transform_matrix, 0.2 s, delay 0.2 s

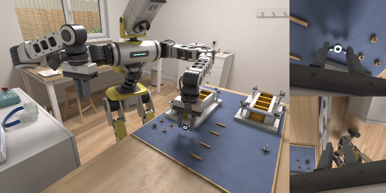R 330 -350 201, 0 0 -100, -78 -62 0, 22. L 503 4 50, 0 0 -100, -88 -48 0, 38. Base. Camera 904 -432 452, -78 46 -42, 50 86 1
right matrix: 0.623 -0.782 0.000 0.330 -0.782 -0.623 0.002 -0.350 -0.002 -0.001 -1.000 0.201; gripper: 0.022
left matrix: 0.484 -0.875 0.003 0.503 -0.875 -0.484 -0.001 0.004 0.002 -0.002 -1.000 0.050; gripper: 0.038
base: 0.000 0.000 0.000

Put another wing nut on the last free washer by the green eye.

right matrix: 0.623 -0.782 0.000 0.330 -0.782 -0.623 0.002 -0.350 -0.001 -0.001 -1.000 0.201
left matrix: 0.873 -0.488 0.000 0.431 -0.488 -0.873 0.003 0.029 -0.001 -0.003 -1.000 0.108; gripper: 0.000
